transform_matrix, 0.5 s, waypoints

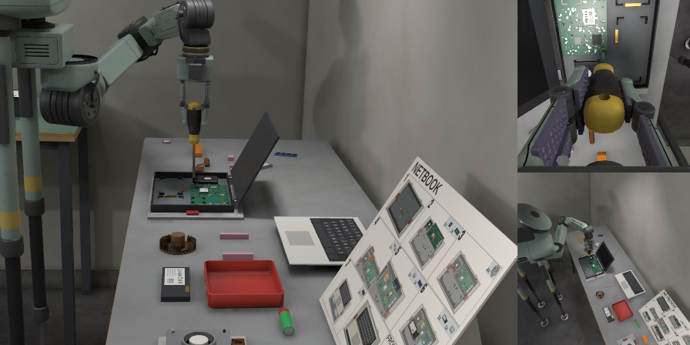R 520 -8 187, 0 0 -100, -100 3 0, 31. Base. Camera 486 -1881 592, 10 96 -28, 99 -9 4
matrix: -0.031 -1.000 -0.002 0.520 -1.000 0.031 0.001 -0.008 -0.001 0.002 -1.000 0.187; gripper: 0.031
base: 0.000 0.000 0.000

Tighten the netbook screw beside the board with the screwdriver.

matrix: -0.905 -0.425 0.000 0.520 -0.425 0.905 -0.003 -0.008 0.001 -0.003 -1.000 0.185; gripper: 0.021
